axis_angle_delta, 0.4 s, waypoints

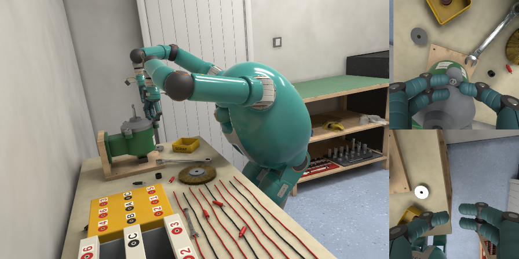R 462 -260 1015, -1 0 -100, -4 -100 0, 13, tips 0 -16 130, 12 14 131, -12 14 131. L 464 11 986, 12 -1 -99, -28 96 -4, 13, tips 0 16 129, 12 -15 130, -12 -13 129. Base. Camera 578 1176 1282, -23 -93 -29, -96 27 -12

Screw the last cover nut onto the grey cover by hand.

right position: 0.0 0.0 0.0; gripper: 1.3; thumb: 0.0 0.1 -0.1; index: 0.0 0.0 0.0; middle: 0.0 -0.1 0.0
left position: -0.1 0.2 0.0; rotation: -0.10 0.03 0.99 17.4; gripper: 1.5; thumb: 0.0 0.0 0.0; index: 0.0 0.0 0.0; middle: 0.0 -0.4 0.3
base: 0.0 0.0 0.0
